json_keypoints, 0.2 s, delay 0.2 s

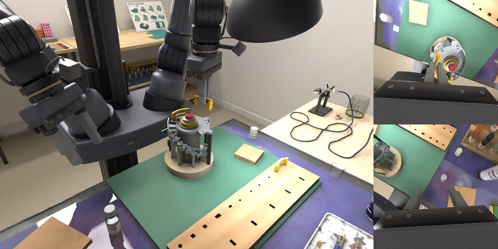R 362 -260 199, 35 25 -91, 57 -82 -1, 61. L 356 74 209, 0 0 -100, 31 -95 0, 6. Base. Camera 795 -361 488, -66 56 -51, 65 76 0
{"right": {"points": [320.7, -289.3, 307.8, 338.9, -226.3, 199.3, 385.4, -293.0, 198.9]}, "left": {"points": [355.2, 74.1, 329.3, 359.8, 61.6, 209.3, 351.8, 86.3, 209.3]}, "base": [0.0, 0.0, 0.000]}

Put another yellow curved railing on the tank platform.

{"right": {"points": [321.1, -289.6, 307.5, 339.4, -226.6, 199.1, 385.9, -293.3, 198.7]}, "left": {"points": [343.4, 71.4, 301.1, 345.9, 58.0, 181.1, 339.8, 84.0, 181.0]}, "base": [0.1, -0.1, 0.000]}
